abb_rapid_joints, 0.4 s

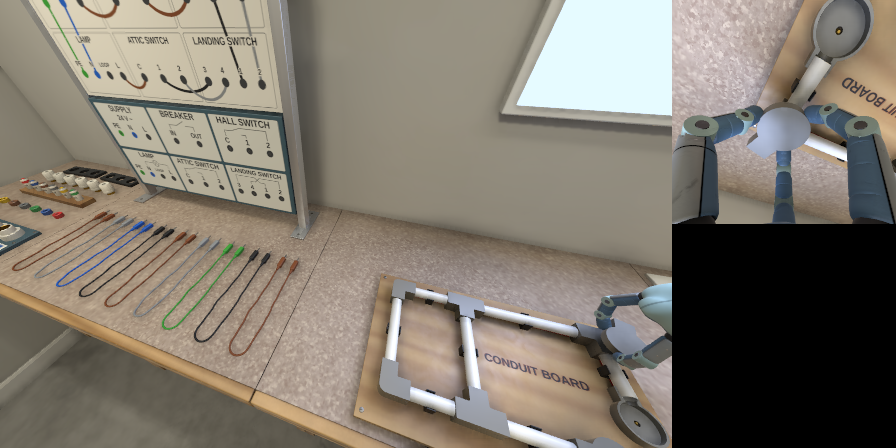R joints 41 -1 106 10 63 -125, 329 -251 70, 4 -2 -100, 18 98 -1, 49, tips 0 -33 146, 28 16 146, -28 16 146. Torso joints 79. Base. Camera 87 224 483, 75 12 -65, 16 -99 0
MoveAbsJ [41.3,-1.3,106.4,10.4,62.8,-124.6], vmax, fine, tool0;
g_MoveTo 49.3;
Set_thumb [0.0,-33.0,145.8];
Set_index [28.2,16.1,146.1];
Set_middle [-28.3,16.0,145.8];
Set_torso [79.3];
Set_base [0.0,0.0,0.0];

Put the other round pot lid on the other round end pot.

MoveAbsJ [48.7,-10.8,120.0,10.8,62.6,-152.9], vmax, fine, tool0;
g_MoveTo 34.7;
Set_thumb [0.0,-24.5,143.4];
Set_index [17.2,9.9,142.4];
Set_middle [-17.7,9.8,142.6];
Set_base [-0.1,0.0,0.0];
